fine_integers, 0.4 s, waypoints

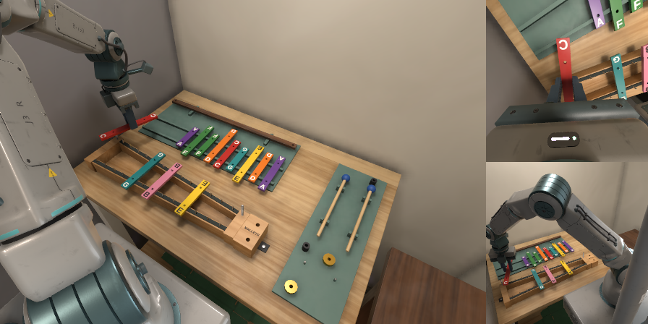R 428 394 925, 0 -1 -100, -34 -94 1, 20. Camera 67 -213 1436, 58 36 -73, 53 -85 1
42838,39364,92510,30871,-5398,20,2018

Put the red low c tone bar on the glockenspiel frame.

35818,41092,91117,31355,-171,-63,1308
